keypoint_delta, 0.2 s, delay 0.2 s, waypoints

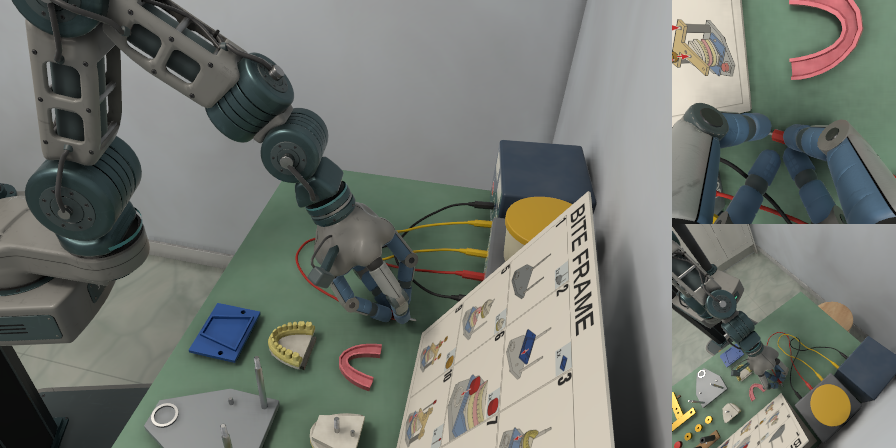R 62 580 555, 45 88 -15, -38 34 86, 22, tips 0 -29 158, 13 0 159, 0 12 159, -18 0 157. Base. Camera 607, -1 62 78, 100 2 0

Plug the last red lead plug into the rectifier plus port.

R500500500494506512505496487t500500500i489500495m500490495r500500500 B500500500
